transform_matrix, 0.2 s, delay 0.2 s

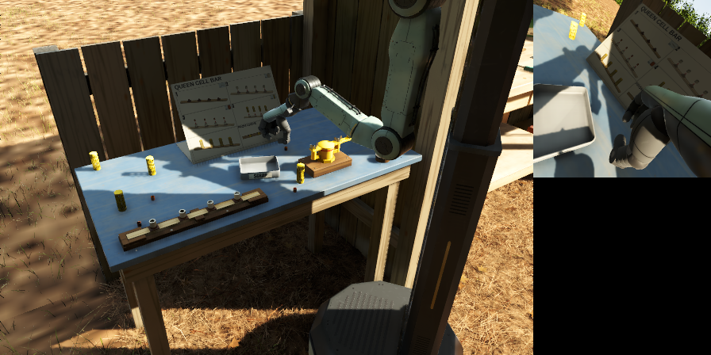R 514 -146 906, 0 1 -100, 96 -27 0, 16, tips 22 31 129, 23 81 130, 8 52 90, -13 48 80. Base. Camera -4 1171 1641, 33 -78 -53, -93 -38 -2
matrix: 0.267 0.964 0.001 0.514 0.964 -0.267 0.013 -0.146 0.013 -0.003 -1.000 0.906; gripper: 0.016; thumb: 0.022 0.031 0.129; index: 0.023 0.081 0.130; middle: 0.008 0.052 0.090; ring: -0.013 0.048 0.080
base: 0.000 0.000 0.000

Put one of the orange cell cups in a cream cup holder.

matrix: 0.440 0.898 0.002 0.496 0.898 -0.440 -0.003 -0.214 -0.002 0.003 -1.000 0.883; gripper: 0.014; thumb: 0.022 0.032 0.128; index: 0.023 0.078 0.129
